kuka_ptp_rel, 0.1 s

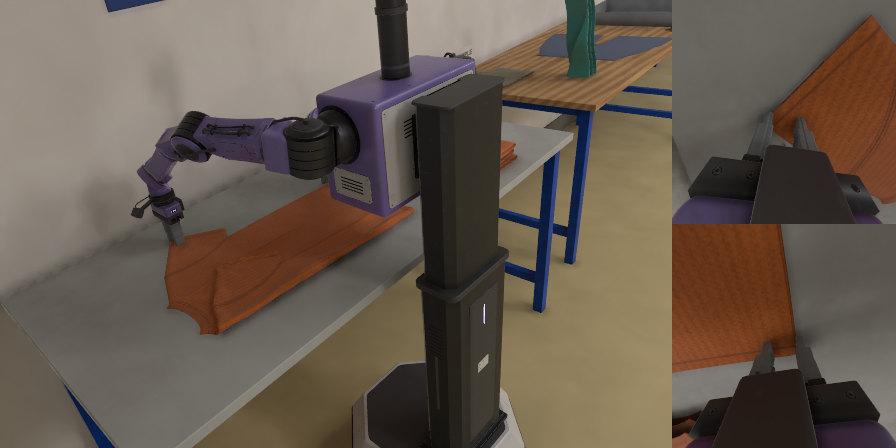R joints 79 39 80 91 -74 -87 -9, 518 -165 818, 0 0 -100, 100 -2 0, 32. L joints 97 20 25 44 -14 -67 -70, 644 342 817, 0 0 -100, -100 0 0, 32. Torso joints 764. Base. Camera -687 837 1557, 67 -55 -50, -69 -71 -13

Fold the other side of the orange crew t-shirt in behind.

R: PTP_REL {A1 -0.14, A2 -0.09, A3 -0.06, A4 -0.16, A5 -0.16, A6 0.19, A7 -0.10}
L: PTP_REL {A1 -0.33, A2 -0.08, A3 0.06, A4 -0.33, A5 0.04, A6 0.03, A7 -0.10}
